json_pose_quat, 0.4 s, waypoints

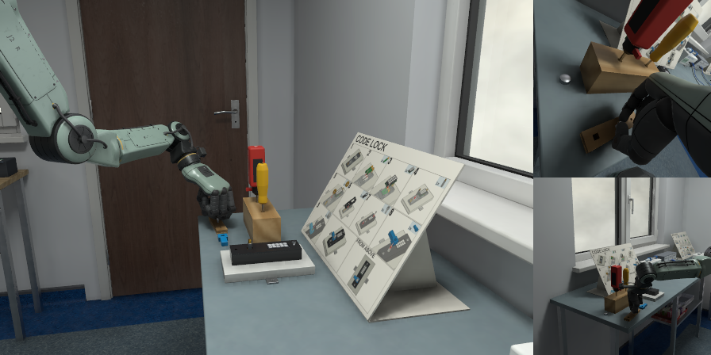R 585 188 21, 1 -2 -100, 45 -89 2, 0, tips 22 45 129, 25 66 131, 8 52 83, -13 49 74. Base. Camera 193 -800 398, 47 85 -24, 87 -49 -1
{"arm": {"position": [0.585, 0.188, 0.021], "rotation": [0.012, 0.973, 0.232, 0.004], "gripper": 0.000, "thumb": [0.022, 0.045, 0.129], "index": [0.025, 0.066, 0.131], "middle": [0.008, 0.052, 0.083], "ring": [-0.013, 0.049, 0.074]}, "base": [0.000, 0.000, 0.000]}

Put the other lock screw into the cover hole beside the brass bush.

{"arm": {"position": [0.555, 0.059, 0.061], "rotation": [0.018, 0.986, 0.160, 0.037], "thumb": [0.023, 0.048, 0.128], "index": [0.026, 0.063, 0.130]}}
